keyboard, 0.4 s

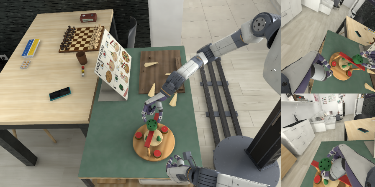R -23 883 569, -10 68 -73, -99 1 14, 32, tips 15 14 124, 15 79 125, 6 43 74, -10 40 66, -22 39 59. L 64 891 375, 0 57 82, 87 -41 28, 0, tips 15 -37 124, 16 -57 126, 6 -44 74, -10 -40 66, -22 -39 59. Base. Camera 1084, -7 77 64, 100 9 0

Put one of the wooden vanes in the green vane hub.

R> d24 r25 w58 i1 e1 x21 thumb 0 10 0 index 0 -14 0
